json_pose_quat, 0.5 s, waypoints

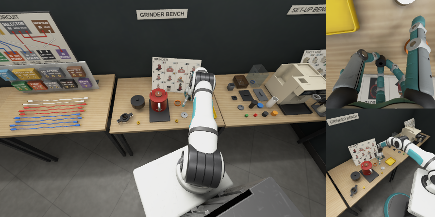R 626 -377 51, -1 1 -100, 99 17 -1, 20, tips 0 -18 146, 100 -33 140, 11 15 147, -10 14 146, -100 -32 140. Base. Camera 10 154 1007, 52 -24 -82, -41 -91 0
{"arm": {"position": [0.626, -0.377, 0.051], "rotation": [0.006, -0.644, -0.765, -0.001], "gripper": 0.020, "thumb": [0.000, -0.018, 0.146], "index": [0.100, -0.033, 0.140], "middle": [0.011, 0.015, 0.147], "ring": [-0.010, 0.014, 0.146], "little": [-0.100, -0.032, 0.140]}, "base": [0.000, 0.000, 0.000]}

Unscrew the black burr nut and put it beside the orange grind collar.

{"arm": {"position": [0.626, -0.377, 0.017], "rotation": [0.002, -0.670, -0.742, -0.002], "gripper": 0.019, "thumb": [0.000, -0.018, 0.145], "middle": [0.011, 0.016, 0.147], "ring": [-0.010, 0.015, 0.146], "little": [-0.100, -0.032, 0.141]}}
